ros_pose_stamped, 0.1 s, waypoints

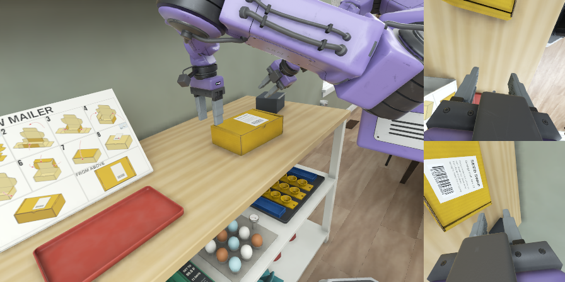R 541 -108 174, 73 -4 -68, 68 -3 73, 33. L 508 217 173, 0 -1 -100, -100 2 0, 59. Base. Camera -9 668 423, 68 -59 -43, -69 -72 -10
right_pose: {position: {x: 0.5409, y: -0.1083, z: 0.1737}, orientation: {x: 0.664, y: 0.633, z: 0.275, w: 0.289}}
right_gripper: {position: 0.0333}
left_pose: {position: {x: 0.5077, y: 0.2165, z: 0.1726}, orientation: {x: 0.700, y: -0.714, z: 0.002, w: 0.003}}
left_gripper: {position: 0.0595}
base: {forward: 0.0000, left: 0.0000, turn_left: 0.000}

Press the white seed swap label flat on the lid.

right_pose: {position: {x: 0.5188, y: -0.1617, z: 0.1884}, orientation: {x: 0.679, y: 0.649, z: 0.236, w: 0.251}}
right_gripper: {position: 0.0551}
left_pose: {position: {x: 0.5073, y: 0.2161, z: 0.1723}, orientation: {x: 0.700, y: -0.714, z: 0.000, w: 0.001}}
base: {forward: 0.0000, left: 0.0000, turn_left: -0.001}
